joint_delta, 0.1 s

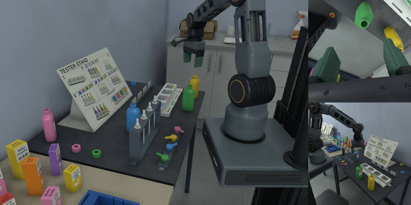R joints 71 11 108 0 60 -99, 194 -384 256, 0 0 -100, 47 -88 0, 74. Torso joints 516. Base. Camera 404 788 609, -3 -90 -44, -100 2 2

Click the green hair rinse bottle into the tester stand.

R508556510499435313500
